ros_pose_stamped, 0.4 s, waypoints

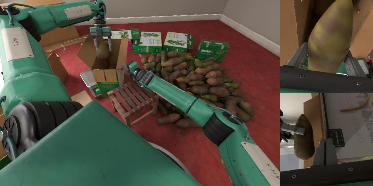R 506 484 406, 18 97 -14, 14 -16 -98, 2. L 490 638 471, -25 -20 -95, 63 -77 0, 70. Camera 109 47 838, 50 40 -77, 62 -78 0
right_pose: {position: {x: 0.5058, y: 0.4835, z: 0.4059}, orientation: {x: -0.754, y: 0.006, z: -0.112, w: 0.647}}
right_gripper: {position: 0.0019}
left_pose: {position: {x: 0.4898, y: 0.6380, z: 0.4712}, orientation: {x: 0.929, y: 0.332, z: -0.154, w: 0.055}}
left_gripper: {position: 0.0702}

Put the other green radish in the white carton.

right_pose: {position: {x: 0.5057, y: 0.4831, z: 0.4068}, orientation: {x: -0.752, y: 0.007, z: -0.110, w: 0.650}}
right_gripper: {position: 0.0000}
left_pose: {position: {x: 0.4912, y: 0.6400, z: 0.4043}, orientation: {x: 0.929, y: 0.332, z: -0.155, w: 0.055}}
left_gripper: {position: 0.0604}
